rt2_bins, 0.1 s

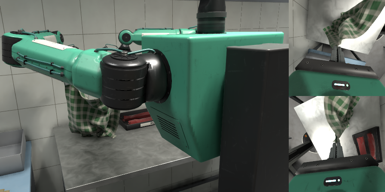R 624 16 321, 4 16 -99, 97 -26 0, 2. L 758 246 321, 0 -17 -98, -100 1 0, 3. Base. Camera -440 480 567, 84 -47 -27, -49 -87 -3

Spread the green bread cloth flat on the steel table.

0 128 128 128 128 128 128 245 128 128 128 128 128 128 245 128 128 128
